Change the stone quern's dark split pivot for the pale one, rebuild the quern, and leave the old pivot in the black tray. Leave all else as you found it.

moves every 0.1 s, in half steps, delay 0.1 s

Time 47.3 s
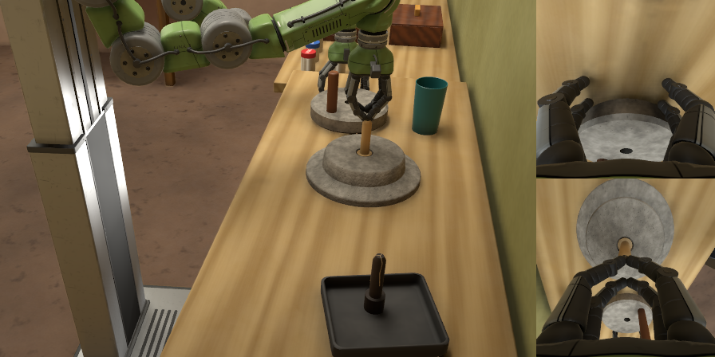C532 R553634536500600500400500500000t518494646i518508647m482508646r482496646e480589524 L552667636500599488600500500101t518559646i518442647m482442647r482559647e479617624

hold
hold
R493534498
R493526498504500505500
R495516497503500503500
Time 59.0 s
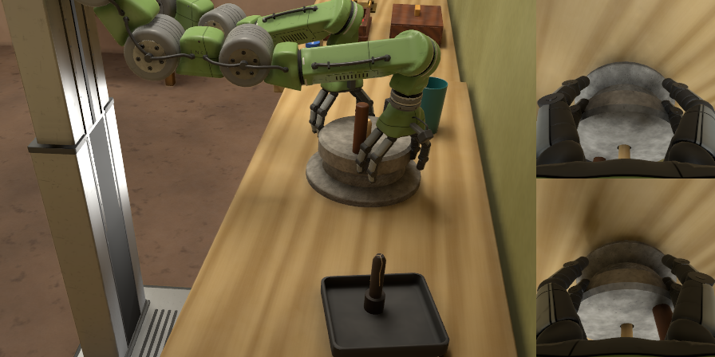C532 R564652508496600508410500457102t519441647i518559647m482565646r482435646e489591509 L543652555504599491591500542101t518559646i518442647m482435646r482565646e471605594

L508488471
hold
hold
R488506524 L504490478
R492504515505500503500 L502494487495500497500
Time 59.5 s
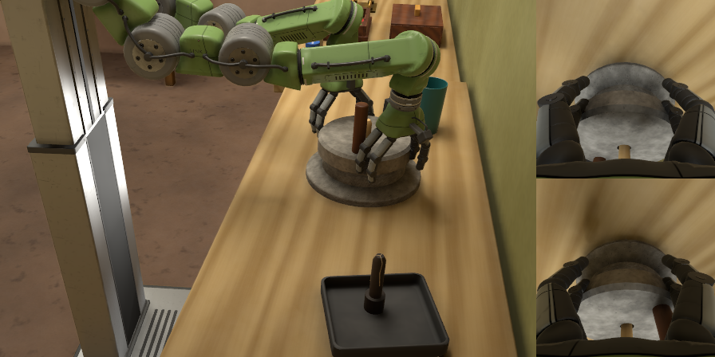C532 R564652508496599509410500457102t519441647i518559647m482565646r482436646e490590509 L543652555504599491591500542101t518559646i518442647m482436646r482565646e471605594

R495502506502500501500 L501496496498500499500
R498500499r500545498 L499498502
R502500493m500460497 L494498508m500542498r500459497
R505498488502500501500m500467497r500535497 L490492515r500465496
R503476489m500475497r500526497 L490472515m500529497r500473496
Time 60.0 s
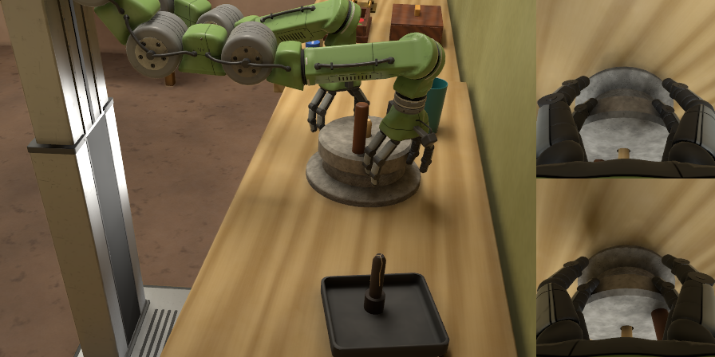C532 R566652505495599510410500457102t519441647i518559647m482546648r482454648e492589507 L541653558505599490591500542101t518559646i518442647m482452647r482547648e470606596

R502450491m500489498r500511498 L493448510m500514498r500487498
R501424489m500504501r500496501 L491424513m500498501r500503501
R502410485m500520502r500476502 L489410518m500487503r500517503
R504410484m500530501r500468501 L491412517m500471502r500530502
R502422487m500528500r500472500e516456491 L492424515m500470500r500529500e508468500
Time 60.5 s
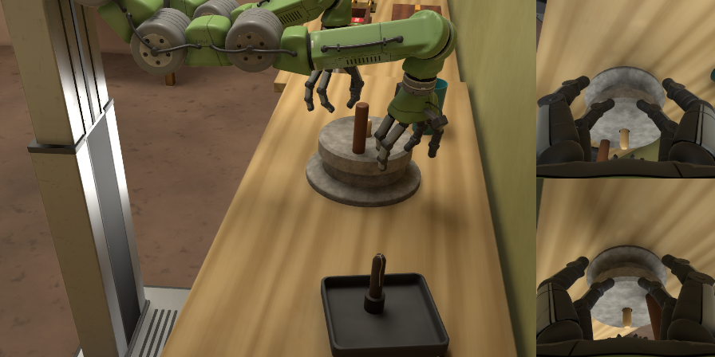C532 R568636501495599511410500457102t519441647i518559647m482535648r482465648e494578504 L539636562506599489591500542101t518559646i518442647m482470648r482532647e468597598

R503440491m500519499r500483499e511482495 L495438512m500476498r500521498e508462500
R502454493r500492499 L497454509
R499472498 L495474506r500505499
L495492504r500502500
Lm500499500
